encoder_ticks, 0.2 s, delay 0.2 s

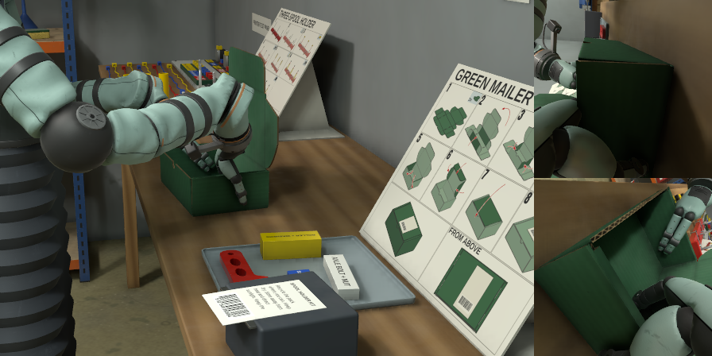R joints 35 31 -42 90 83 -75 -41, 460 -86 22, 31 -7 -95, -13 99 -11, 22, tips 12 22 104, 17 57 105, 3 57 105. L joints 4 26 -26 110 56 -49 -56, 422 112 24, 64 -5 -76, -11 98 -16, 4, tips 17 -30 104, 16 -47 105, 4 -48 105. Torso joints 350. Base. Camera 284 -1376 446, 16 94 -29, 99 -17 0
2452,2400,1570,3073,2993,1192,1585,22,12,22,104,17,57,105,3,57,105,2094,2349,1754,3296,2686,1494,1413,4,17,-30,104,16,-47,105,4,-48,105,350,0,0,2048

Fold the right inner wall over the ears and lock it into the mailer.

2443,2402,1585,3057,3030,1207,1534,0,15,46,96,17,45,101,3,49,102,2087,2345,1752,3291,2670,1518,1388,0,16,-51,95,16,-35,99,4,-41,102,349,0,0,2048
